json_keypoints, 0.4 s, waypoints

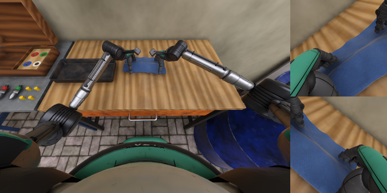R 593 -82 834, 3 14 -99, 99 14 5, 96, tips 15 -9 124, 21 103 125, 4 104 125, -13 104 121, -27 100 104. L 597 80 835, 2 -15 -99, -99 14 -4, 96, tips 15 10 124, 21 -102 125, 4 -103 126, -13 -103 121, -28 -102 103. Base. Head 0 54. Camera 121 0 1284, 48 0 -88, 0 -100 0
{"right": {"points": [589.8, -98.8, 952.4, 535.9, -90.5, 830.7, 650.6, -74.2, 836.4], "thumb": [14.9, -9.4, 123.9], "index": [21.3, 103.0, 125.2], "middle": [4.2, 103.5, 125.4], "ring": [-12.7, 103.6, 121.3], "little": [-27.5, 100.2, 104.5]}, "left": {"points": [594.3, 97.8, 953.9, 539.6, 88.2, 832.8, 654.3, 71.8, 837.8], "thumb": [14.9, 9.6, 123.8], "index": [21.0, -102.0, 125.5], "middle": [4.3, -103.3, 125.5], "ring": [-12.6, -103.5, 121.2], "little": [-28.1, -102.5, 103.4]}, "base": [0.0, 0.0, 0.000], "head": [-0.001, 0.951]}

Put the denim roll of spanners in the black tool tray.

{"right": {"points": [591.3, -98.3, 933.2, 537.0, -89.5, 811.8, 651.6, -74.2, 816.8], "thumb": [14.9, -9.5, 124.5], "index": [21.2, 102.7, 125.5], "middle": [4.2, 103.7, 125.4], "ring": [-12.7, 103.8, 121.2], "little": [-28.0, 102.7, 103.0]}, "left": {"points": [598.9, 96.7, 933.8, 543.0, 87.1, 813.1, 657.8, 70.7, 817.1], "thumb": [14.9, 9.5, 124.5], "index": [21.0, -102.8, 125.5], "middle": [4.3, -103.5, 125.5], "ring": [-12.5, -103.7, 121.2], "little": [-28.4, -102.3, 103.7]}, "base": [0.1, -0.2, 0.000]}
